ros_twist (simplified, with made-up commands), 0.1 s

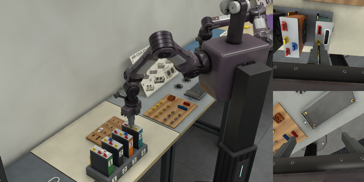R 476 -158 238, 0 0 -100, 0 -100 0, 110. L 156 493 193, 0 0 -100, 48 -88 0, 3. Base. Camera -1051 1032 1221, 77 -36 -53, -42 -91 0

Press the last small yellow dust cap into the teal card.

right_twist: {linear: {x: 0.000, y: 0.000, z: 0.000}, angular: {x: 0.00, y: 0.00, z: 0.00}}
right_gripper: {position: 0.110}
left_twist: {linear: {x: 0.000, y: 0.000, z: 0.000}, angular: {x: 0.00, y: 0.00, z: 0.00}}
left_gripper: {position: 0.000}
cmd_vel: {linear: {x: 0.000, y: 0.000}, angular: {z: 0.00}}
